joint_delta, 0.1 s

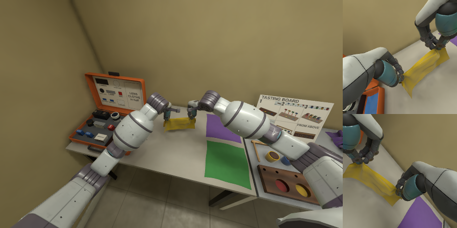R joints 52 48 -49 113 35 -74 43, 675 -196 950, 0 -1 -100, 99 14 0, 0, tips 24 51 152, 31 70 155, 6 70 154. L joints 47 17 -42 108 16 -90 35, 676 -24 952, 0 0 -100, -98 20 0, 0, tips 25 -53 151, 30 -72 154, 7 -61 152. Torso joints 543. Base. Head -5 45. Camera 143 -7 1524, 70 -6 -71, -9 -100 0

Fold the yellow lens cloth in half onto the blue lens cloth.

R506498486511514511476500t501522491i498483493m501492496 L475511504544466461542500t500481492i499518493m500503498 B500500500
